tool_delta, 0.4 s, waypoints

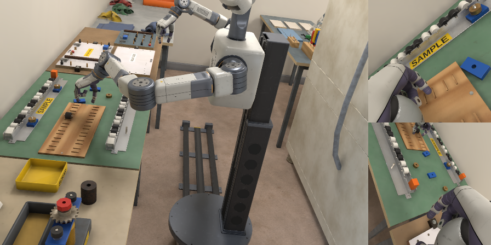R -36 588 1952, 0 100 0, -77 0 -63, 25, tips 15 19 124, 15 75 125, 6 43 74, -10 40 66, -21 39 59. L -348 755 1490, 0 100 0, 100 0 0, 32, tips 15 -14 124, 15 -79 125, 6 -44 74, -10 -40 66, -21 -39 60. Base. Camera 813, 6 48 88, 99 -12 0

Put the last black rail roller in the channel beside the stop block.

R500500500t500501501m500500500r500500500l500500500 L424453505500500500499t500500500i500500500m500500499r500500500l500500500
